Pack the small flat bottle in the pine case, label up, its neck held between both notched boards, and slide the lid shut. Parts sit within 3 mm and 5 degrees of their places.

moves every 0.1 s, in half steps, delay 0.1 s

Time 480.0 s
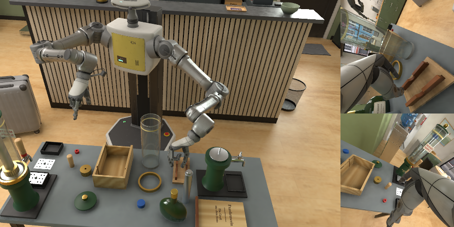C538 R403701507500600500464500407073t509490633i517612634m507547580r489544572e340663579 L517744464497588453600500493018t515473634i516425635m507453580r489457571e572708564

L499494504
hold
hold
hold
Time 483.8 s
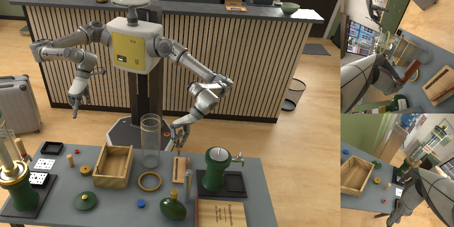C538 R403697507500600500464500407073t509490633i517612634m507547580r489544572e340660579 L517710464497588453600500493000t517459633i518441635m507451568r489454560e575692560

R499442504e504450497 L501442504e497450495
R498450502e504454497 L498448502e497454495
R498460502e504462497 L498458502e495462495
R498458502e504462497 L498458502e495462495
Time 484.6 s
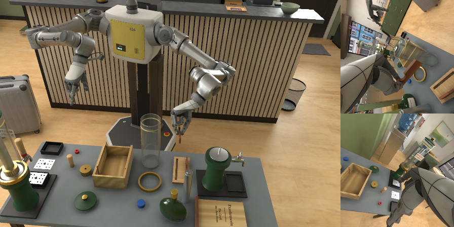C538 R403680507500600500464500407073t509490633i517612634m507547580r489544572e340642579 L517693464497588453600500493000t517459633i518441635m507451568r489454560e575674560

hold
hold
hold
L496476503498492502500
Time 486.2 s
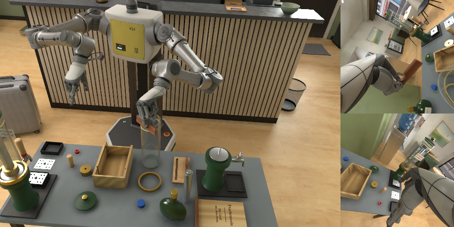C538 R403680507500600500464500407073t509490633i517612634m507547580r489544572e340642579 L483674452513586451580520556000t517459633i518441635m507451568r489454560e555675542

L411548502489464506500
L416558507489464506500
L423566512489464506500
L429574514489462504500
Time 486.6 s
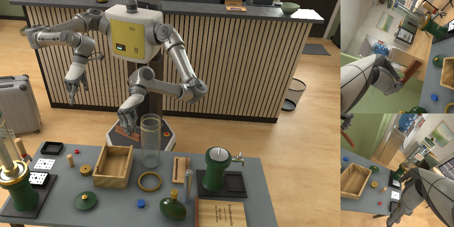C538 R403680507500600500464500407073t509490633i517612634m507547580r489544572e340642579 L465684451522584450562528574000t517459633i518441635m507451568r489454560e537688537

L436580517489462504500
L442586518488464502500
L451590518488464502500
L459592519488464502500
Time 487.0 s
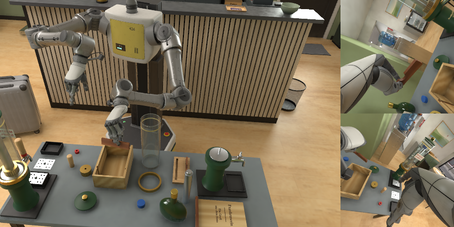C538 R403680507500600500464500407073t509490633i517612634m507547580r489544572e340642579 L453701454532581451539536585000t517459633i518441635m507451568r489454560e520702539

L467596517488464500500
L476596513490464500500
L486590509490468500500e441526520
L493570506492478500500
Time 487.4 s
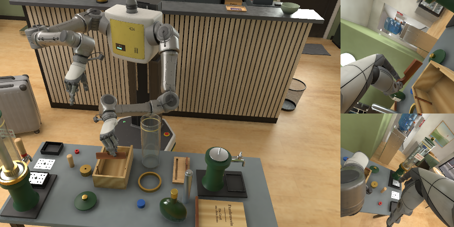C538 R403680507500600500464500407073t509490633i517612634m507547580r489544572e340642579 L447722457544578455515543589000t517459633i518441635m507451568r489454560e504712546

L498548502496488499500
L500524502
hold
hold
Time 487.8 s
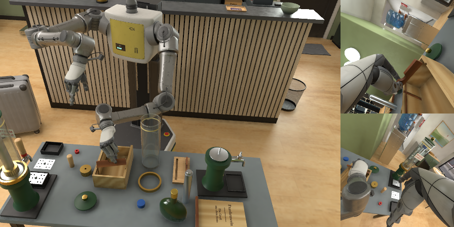C538 R403680507500600500464500407073t509490633i517612634m507547580r489544572e340642579 L447731457548576456508546589000t517459633i518441635m507451568r489454560e499715548

hold
L502498502500512510500
L503498504500520518500
L505504503499516516500
L503510504
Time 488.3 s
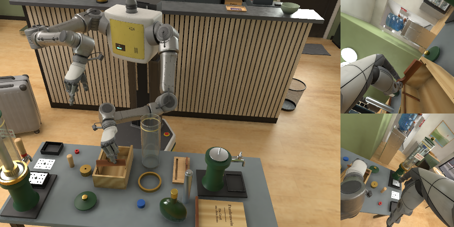C538 R403680507500600500464500407073t509490633i517612634m507547580r489544572e340642579 L447731457540579453512546588000t517459633i518441635m507451568r489454560e504716549

L500512502
L498508502
L496504503
L496500503
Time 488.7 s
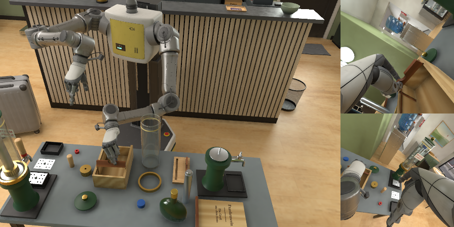C538 R403680507500600500464500407073t509490633i517612634m507547580r489544572e340642579 L447733457535580452513547587000t517459633i518441635m507451568r489454560e506718551

L498502502501500506500
L503504504502500512500
L503504505504500509500
L503500504509500502500
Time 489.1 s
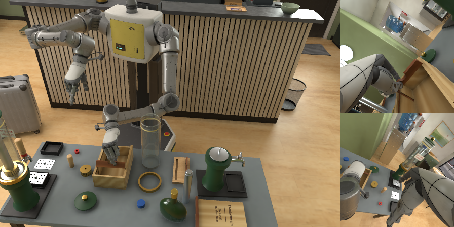C538 R403680507500600500464500407073t509490633i517612634m507547580r489544572e340642579 L446735457532582453511546588000t517459633i518441635m507451568r489454560e506718551

L502498498520500498500
L500498492532500496500e476472472
L500500488538500496500
L500504488540500496500
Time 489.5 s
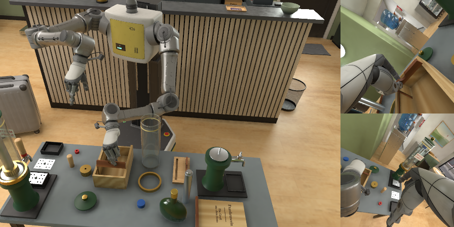C538 R403680507500600500464500407073t509490633i517612634m507547580r489544572e340642579 L447735457532588464511534593000t517459633i518441635m507451568r489454560e504716549

L500506490538500496500
L498502490532500498500
L499500494518500500500
hold
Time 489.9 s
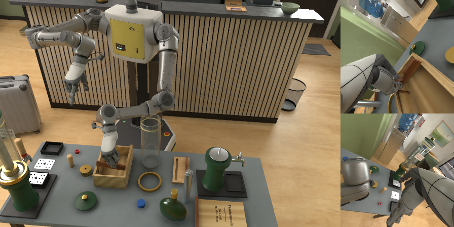C538 R403680507500600500464500407073t509490633i517612634m507547580r489544572e340642579 L447736455535593488511508599000t517459633i518441635m507451568r489454560e497709543

hold
hold
hold
L498482502
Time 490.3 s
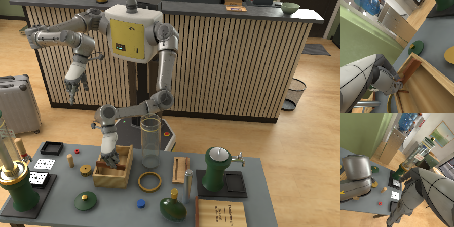C538 R403680507500600500464500407073t509490633i517612634m507547580r489544572e340642579 L447736455534594491511505599000t517459633i518441635m507451568r489454560e497708543

L499470504498500498500
L499472506489500498500
L502482510479498496500
L500488512468496494500
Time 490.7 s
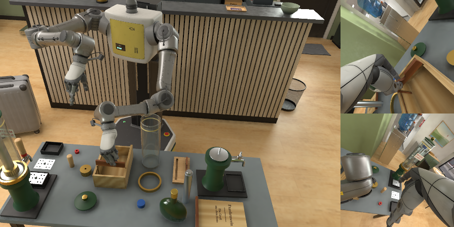C538 R403680507500600500464500407073t509490633i517612634m507547580r489544572e340642579 L446732455535593488512508599000t517459633i518441635m507451568r489454560e497708542

L500490512464496493500
L499492515462496493500
L500492512464496495500e515514511
L500494510471496496500
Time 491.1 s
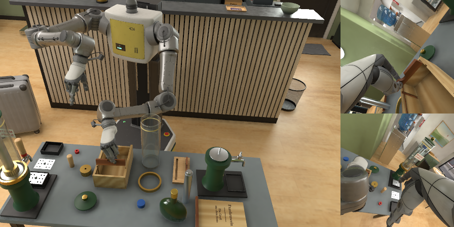C538 R403680507500600500464500407073t509490633i517612634m507547580r489544572e340642579 L447730457539585465509535593000t517459633i518441635m507451568r489454560e501713546

L500494508479496496500
hold
hold
hold
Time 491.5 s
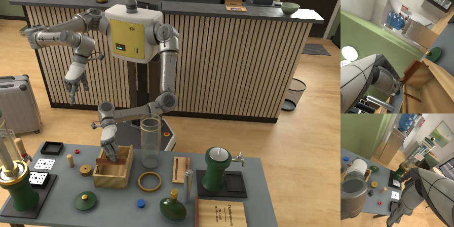C538 R403680507500600500464500407073t509490633i517612634m507547580r489544572e340642579 L447729457542579455508546589000t517459633i518441635m507451568r489454560e502715548

L500504502500504502500
L501510504
L503514504499506504500
L503514504499506504500
L502512502
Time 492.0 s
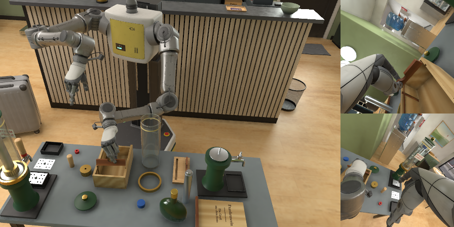C538 R403680507500600500464500407073t509490633i517612634m507547580r489544572e340642579 L447731457539580454510546588000t517459633i518441635m507451568r489454560e504716549

L500508502
L496504503
L495500503500500502500
L498502502499500506500
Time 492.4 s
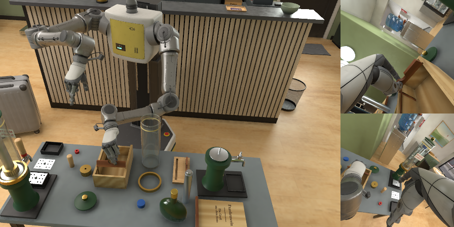C538 R403680507500600500464500407073t509490633i517612634m507547580r489544572e340642579 L447734457538580454511546588000t517459633i518441635m507451568r489454560e505717550

L503504504500500512500
L503504505504500509500
L503498504509500502500
L502496498522500496500
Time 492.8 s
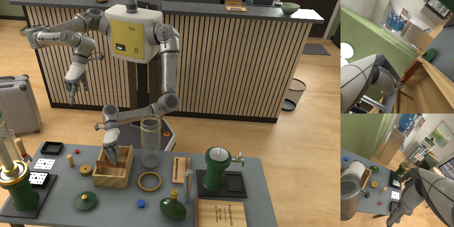C538 R403680507500600500464500407073t509490633i517612634m507547580r489544572e340642579 L447735458533583455508545589000t517459633i518441635m507451568r489454560e506718551

L500498492532500496500
L498500488538500496500
L500500488538500498500
L500500490536500499500e467462468
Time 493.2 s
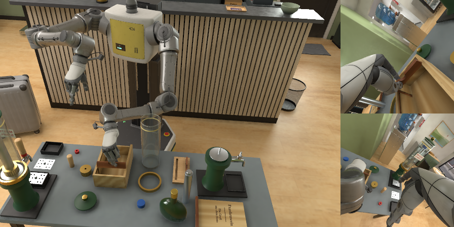C538 R403680507500600500464500407073t509490633i517612634m507547580r489544572e340642579 L447736457535589472509527596000t517459633i518441635m507451568r489454560e501714547

L498502492532500498500
L499500496520500498500
hold
hold
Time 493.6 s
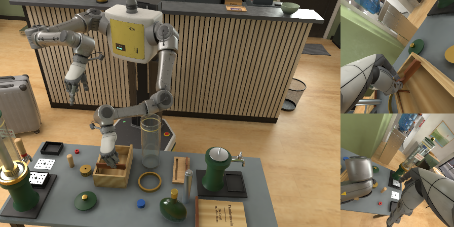C538 R403680507500600500464500407073t509490633i517612634m507547580r489544572e340642579 L447737455537593492509504599000t517459633i518441635m507451568r489454560e496708542

hold
L500512500502500502500
L500530500504500501500
L500546500
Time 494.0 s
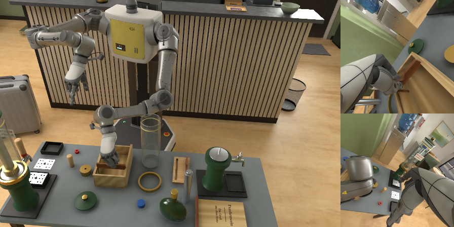C538 R403680507500600500464500407073t509490633i517612634m507547580r489544572e340642579 L447737455536593493509504599000t517459633i518441635m507451568r489454560e496708542

L500552502
L501548504500500500500
L501538504
L500526502
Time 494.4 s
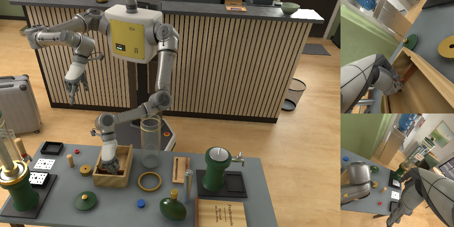C538 R403680507500600500464500407073t509490633i517612634m507547580r489544572e340642579 L447748455536593495509502600000t517459633i518441635m507451568r489454560e494710544

L498518502
L498508502
hold
hold
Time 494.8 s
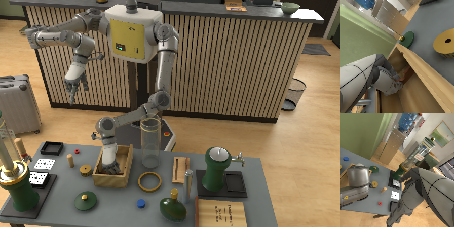C538 R403680507500600500464500407073t509490633i517612634m507547580r489544572e340642579 L447753455536593495509502600000t517459633i518441635m507451568r489454560e494711545

Lt504484494i503516494
Lt502493498i501507498
Lt500501500i499500500
Li499500500
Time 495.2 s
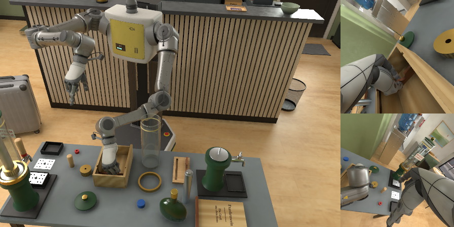C538 R403680507500600500464500407073t509490633i517612634m507547580r489544572e340642579 L447753455536593495509502600000t517459633i519440635m507451568r489454560e494711545

Li500499500
Lt500500499
Lt500502499i500498499
Lt499503500i499497499
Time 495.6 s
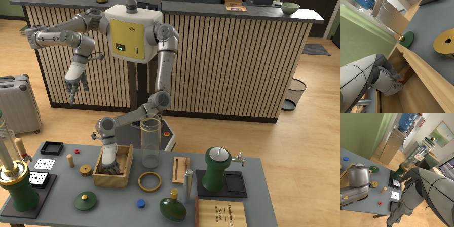C538 R403680507500600500464500407073t509490633i517612634m507547580r489544572e340642579 L447753455536593495509502600000t517461634i518439636m507451568r489454560e494711545

L500498502
Li500497501m500500502r500501504
Li500498501m500502507r500501506
L500484502t500501501m500501505r500501506
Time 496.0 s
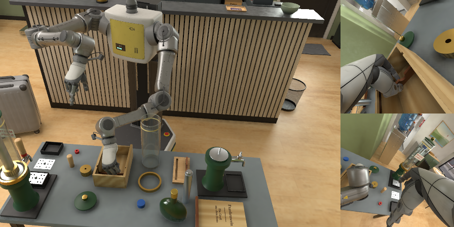C538 R403680507500600500464500407073t509490633i517612634m507547580r489544572e340642579 L447753455536593495509502600005t516464634i517435635m507451568r489454561e494711545

L500468502i499499500m500501507r500501506
L500448502m500499504r500501505
L500432502m500499504r500501503
L498416502m500500502r500501502e501470475
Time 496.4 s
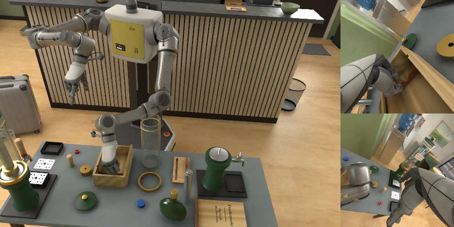C538 R403680507500600500464500407073t509490633i517612634m507547580r489544572e340642579 L447747455536593495509502600006t516465634i517433636m507453576r489456570e495710544

L500406502m499500502
L500400502
L500398502m500500502
L500404502m500501501
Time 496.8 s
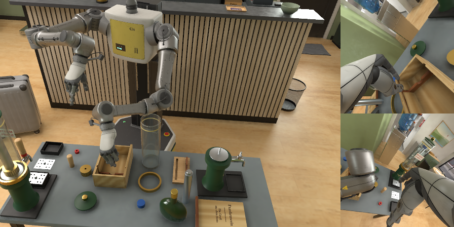C538 R403680507500600500464500407073t509490633i517612634m507547580r489544572e340642579 L447731455536593495509502600006t516465634i517433636m507452579r489457571e495704540

L500412502m500501501
L498428502
L498448502
L500472502
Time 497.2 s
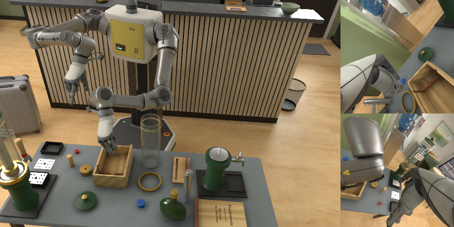C538 R403680507500600500464500407073t509490633i517612634m507547580r489544572e340642579 L447711455536593495509502600006t516465634i517433636m507453580r489457571e494697535

L500488502
hold
hold
hold
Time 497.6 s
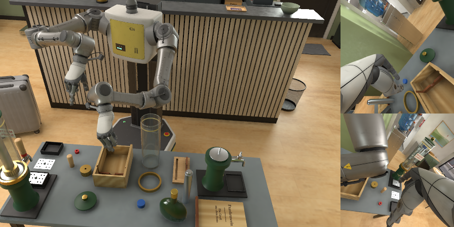C538 R403680507500600500464500407073t509490633i517612634m507547580r489544572e340642579 L447707455536593495509502600006t516465634i517433636m507453580r489457571e493696534

R501490504e502496500 L501492504e502486498
R500476502e502482500 L501476504e502472498
R500460502e502466500 L500458502e497458496
R501450504e502458500 L500448502e493452497
R499444504e502454500 L500444502e493448497
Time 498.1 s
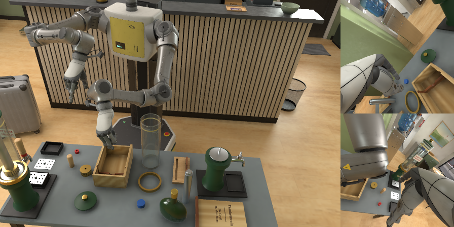C538 R403676507500600500464500407073t509490633i517612634m507547580r489544572e340638579 L447703455536593495509502600006t516465634i517433636m507453580r489457571e494691534

R500448502e502454500 L501448504e496450499
R500460502e502462500 L501460504e496456501
R500478502e500478500 L500478502e498470502
hold
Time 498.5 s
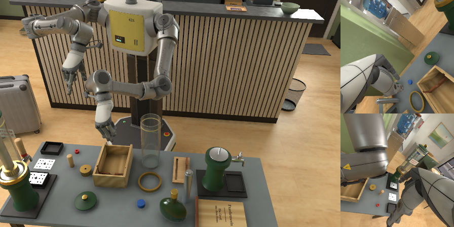C538 R403666507500600500464500407073t509490633i517612634m507547580r489544572e341628579 L447693455536593495509502600006t516465634i517433636m507453580r489457571e493681534

hold
hold
hold
hold
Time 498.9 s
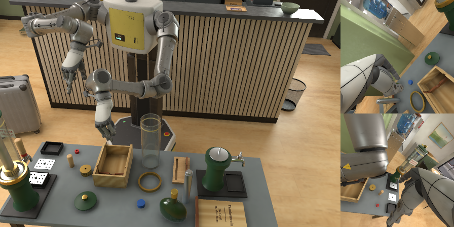C538 R403665507500600500464500407073t509490633i517612634m507547580r489544572e340627579 L447692455536593495509502600006t516465634i517433636m507453580r489457571e494680534

B502502503
B507509514
B514519529
B522528543
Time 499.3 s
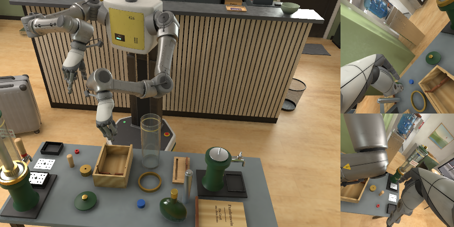C538 R406664506500600500465500406073t509490633i517612634m507547580r489544572e343627576 L450691454537593495508502600006t516465634i517433636m507453580r489457571e496680533

R513502493 B528536555
B532543565
B534548572
B535550575
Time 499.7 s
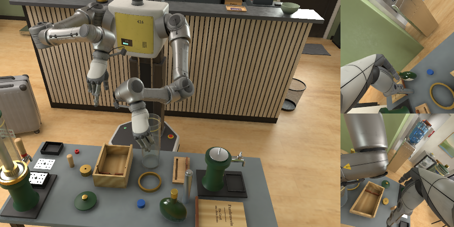C538 R440665484500600500480500402073t509490633i517612634m507547580r489544572e367627544 L492692440537593501492502600006t516465634i517433636m507453580r489457571e525680526

B535550574
B533546570
B530541562
B525533552
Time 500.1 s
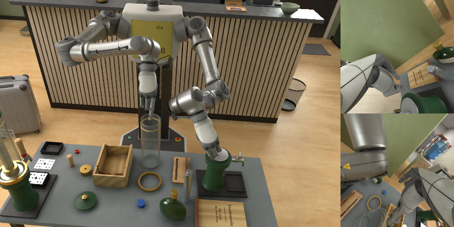C538 R493665464500600500501500400073t509490633i517612634m507547580r489544572e408626508 L553692432535593509471502596006t516465634i517433636m507453580r489457571e566680524

B519525539
B511515524
hold
hold
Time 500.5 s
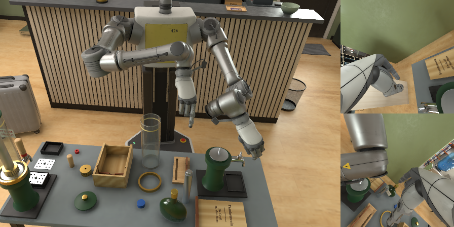C538 R524665459499600500513500401073t509490633i517612634m507547580r489544572e433626492 L587692434533593513460502592006t516465634i517433636m507453580r489457571e589680526

hold
hold
hold
hold
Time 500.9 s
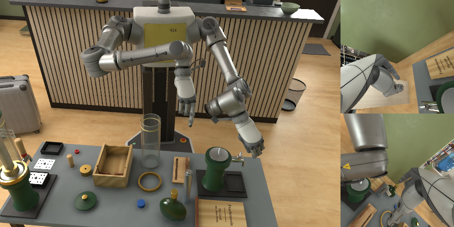C538 R523664459500600500513500401073t509490633i517612634m507547580r489544572e434627492 L586691435534593513460502592006t516465634i517433636m507453580r489457571e589680526

hold
hold
hold
hold
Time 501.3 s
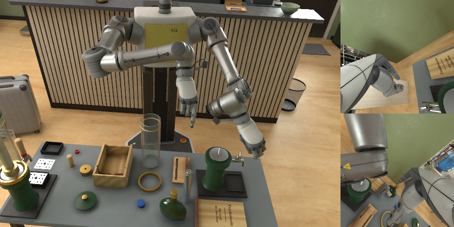C538 R524665459500600500513500401073t509490633i517612634m507547580r489544572e434626492 L587692434534593513460502592006t516465634i517433636m507453580r489457571e590680526

R498492500507504503500t500503501i499497501
R498486498515510505500t501506501i500490502
R495482495522514506500t502509500i500488501
R488484490527518505500t502510500i500488500
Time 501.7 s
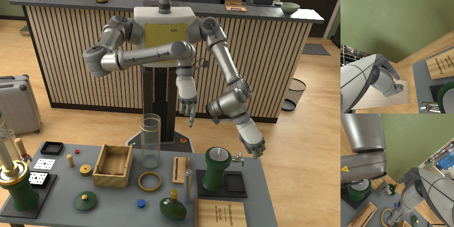C538 R523663459498600505510506401068t509493634i516608635m507547580r489544572e436625492 L587692434534593513460502592006t516465634i517433636m507453580r489457571e590680526

R481490486529522504500t502510500i500490500
R478500484531524502500t502510500i500490500e522494500
R478508482528526498500t502510500i500494500e516492499
R478510482526528497500t502510500i500495500e512500500
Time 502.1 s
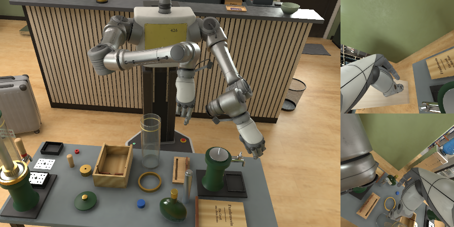C538 R521662457497597524497524403050t511505634i516594635m507547580r489544572e440623492 L587692434534593513460502592006t516465634i517433636m507453580r489457571e590680526

R478514482525530493500t501504500i500495500
R480516482523530491500t501503500i500496500
R482516481520532490500t500503500i500496500
R482516483518532490500t501513499i501487499m500500497r500500497
